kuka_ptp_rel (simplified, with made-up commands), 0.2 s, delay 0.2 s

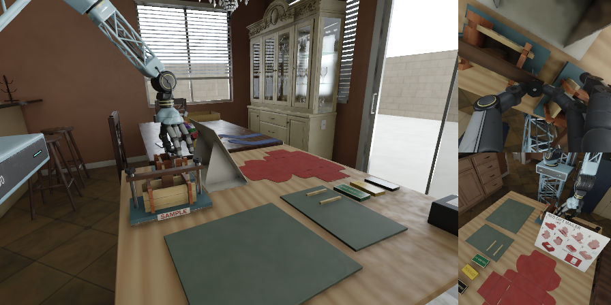R joints -62 41 -29 106 28 40 82, 556 416 178, 1 -1 -100, 42 -91 1, 26, tips 0 -25 176, 30 95 176, 0 24 178, -30 95 177. Torso joints 529. Base. Camera 411 -574 439, 37 88 -29, 92 -40 -4

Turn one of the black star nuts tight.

GRIP(13.0)
SET_thumb({thumb_x 0.0, thumb_y -16.1, thumb_z 6.0})
SET_middle({middle_x 0.0, middle_y 26.0, middle_z 11.0})
